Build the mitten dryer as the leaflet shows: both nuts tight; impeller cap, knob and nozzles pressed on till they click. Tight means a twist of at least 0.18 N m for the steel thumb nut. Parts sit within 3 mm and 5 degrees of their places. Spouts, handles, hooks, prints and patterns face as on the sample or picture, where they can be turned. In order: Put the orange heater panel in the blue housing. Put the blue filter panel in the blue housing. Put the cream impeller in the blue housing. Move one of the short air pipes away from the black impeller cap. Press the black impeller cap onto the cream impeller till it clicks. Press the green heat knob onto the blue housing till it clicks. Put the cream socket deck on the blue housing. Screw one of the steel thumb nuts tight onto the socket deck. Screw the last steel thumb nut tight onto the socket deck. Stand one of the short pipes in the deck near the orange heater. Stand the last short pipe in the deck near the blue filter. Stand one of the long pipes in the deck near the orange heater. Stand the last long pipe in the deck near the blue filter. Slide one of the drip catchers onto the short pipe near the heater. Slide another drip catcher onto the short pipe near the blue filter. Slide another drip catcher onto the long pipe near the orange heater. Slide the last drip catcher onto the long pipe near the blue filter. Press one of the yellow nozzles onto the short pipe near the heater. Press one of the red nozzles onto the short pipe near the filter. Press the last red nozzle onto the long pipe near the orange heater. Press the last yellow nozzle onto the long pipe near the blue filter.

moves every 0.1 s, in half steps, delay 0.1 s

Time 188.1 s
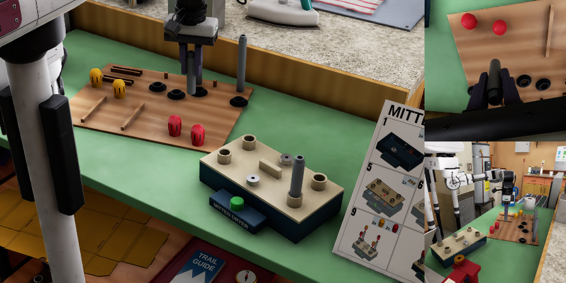C535 R492655546500600500402500521020e402605539

R536484393
R535484394
R535484394
R533486393
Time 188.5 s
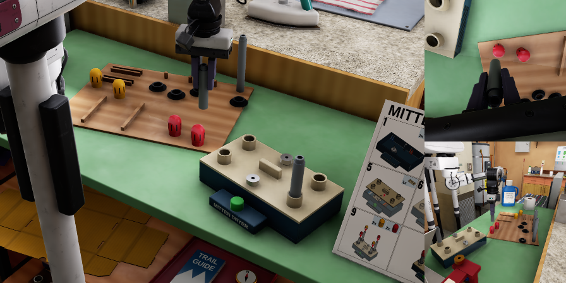C535 R499652524500600500402499521020e411601540

R533488393
R532492397
R531500405
R523510429
